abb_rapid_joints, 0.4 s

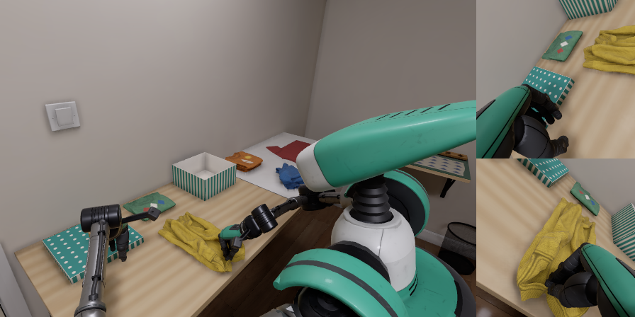R joints 72 28 -75 126 27 -102 80, 436 7 20, 0 0 -100, 100 3 0, 0, tips 13 43 124, 22 48 125, 4 51 126, -13 47 121, -27 49 109. L joints 95 64 -73 97 86 -61 2, 609 258 118, 1 -1 -100, -86 51 -1, 27, tips 15 -26 124, 21 -68 125, 4 -68 125, -13 -68 122, -28 -70 109. Torso joints 153. Base. Camera 52 498 648, 55 -73 -41, -79 -61 5
T_ROB_R: MoveAbsJ [71.6,27.5,-75.1,126.3,27.4,-102.3,80.5], vmax, fine, tool0;
T_ROB_R: g_MoveTo 0.0;
T_ROB_R: Set_thumb [13.3,43.1,124.1];
T_ROB_R: Set_index [21.8,48.4,125.1];
T_ROB_R: Set_middle [4.0,51.0,126.1];
T_ROB_R: Set_ring [-12.5,47.4,121.5];
T_ROB_R: Set_little [-27.5,48.9,109.2];
T_ROB_L: MoveAbsJ [94.6,64.0,-73.1,96.7,85.8,-61.0,1.7], vmax, fine, tool0;
T_ROB_L: g_MoveTo 26.7;
T_ROB_L: Set_thumb [15.0,-26.0,123.9];
T_ROB_L: Set_index [20.7,-67.6,125.2];
T_ROB_L: Set_middle [4.0,-67.8,125.2];
T_ROB_L: Set_ring [-12.7,-67.6,122.0];
T_ROB_L: Set_little [-27.8,-70.0,109.3];
Set_torso [153.5];
Set_base [0.0,0.0,0.0];

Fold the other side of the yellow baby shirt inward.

T_ROB_R: MoveAbsJ [71.2,27.4,-75.5,127.4,26.8,-103.1,81.2], vmax, fine, tool0;
T_ROB_R: g_MoveTo 30.7;
T_ROB_R: Set_thumb [15.8,22.2,124.8];
T_ROB_R: Set_index [20.5,70.8,126.1];
T_ROB_R: Set_middle [4.4,70.4,125.2];
T_ROB_R: Set_ring [-12.3,68.8,122.2];
T_ROB_R: Set_little [-27.7,70.4,109.4];
T_ROB_L: MoveAbsJ [94.3,64.2,-72.9,97.5,86.4,-61.0,0.8], vmax, fine, tool0;
T_ROB_L: g_MoveTo 28.4;
T_ROB_L: Set_thumb [15.0,-25.1,123.9];
T_ROB_L: Set_index [20.7,-68.1,124.9];
T_ROB_L: Set_middle [3.9,-67.9,125.3];
T_ROB_L: Set_ring [-12.7,-68.4,122.0];
T_ROB_L: Set_little [-27.8,-70.8,109.3];
Set_base [0.0,0.2,0.0];
